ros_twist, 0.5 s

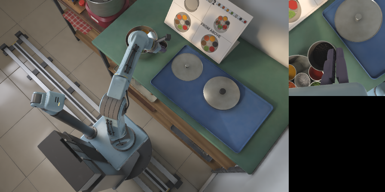R 527 80 135, 56 -31 -77, -45 -89 3, 3. Base. Camera 54 -316 1166, 20 27 -94, 69 -73 -6

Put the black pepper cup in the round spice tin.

twist: {linear: {x: 0.053, y: 0.172, z: -0.009}, angular: {x: -0.01, y: 0.01, z: 0.21}}
gripper: {position: 0.000}
cmd_vel: {linear: {x: 0.000, y: 0.000}, angular: {z: 0.000}}
